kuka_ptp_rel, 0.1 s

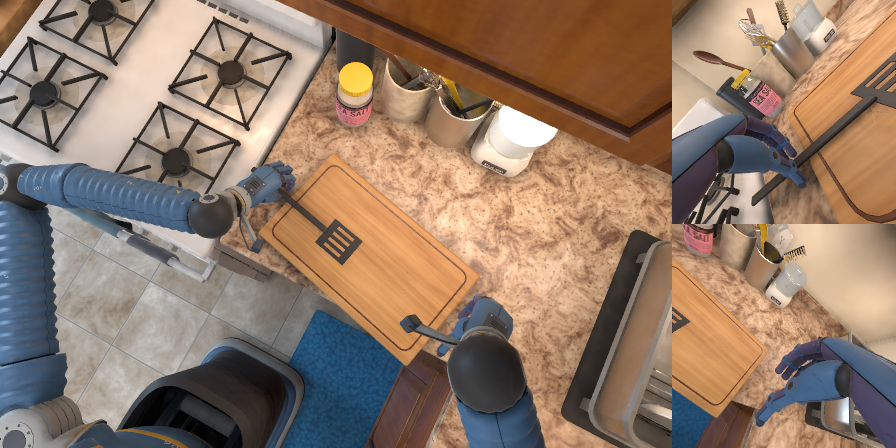R joints 152 59 -101 102 100 -105 55, 624 -384 281, -26 2 -97, 93 -26 -26, 56, tips 15 5 144, 23 77 142, 6 77 142, -10 78 137. L joints 106 41 -76 118 54 -79 64, 751 63 30, 22 -6 -97, -95 23 -23, 24, tips 15 -22 144, 23 -61 142, 6 -61 142, -10 -63 137. Torso joints 168. Camera 563 -197 1049, 17 10 -98, 46 -89 -1

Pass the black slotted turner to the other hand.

R: GRIP(56.8)
L: GRIP(23.8)
